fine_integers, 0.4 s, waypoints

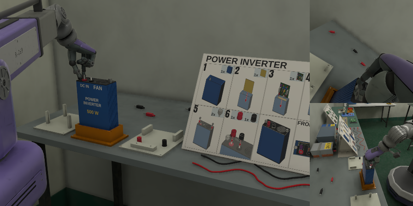R 786 48 210, 0 0 -100, 89 -46 0, 0, tips 13 37 122, 17 59 122, 7 32 70, -8 28 64, -17 31 56. Base. Camera -546 -453 535, 94 18 -29, 18 -98 -2
78551,4786,21022,-26854,-16240,-42,0,1293,3741,12160,1689,5925,12177,659,3191,6996,-786,2819,6430,-1659,3116,5608,0,0,0

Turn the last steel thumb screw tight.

78556,4745,21081,-28109,-14133,33,18,2013,5263,11647,1871,4634,11757,659,3291,6995,-811,2835,6287,-1657,3115,5738,-3,0,0
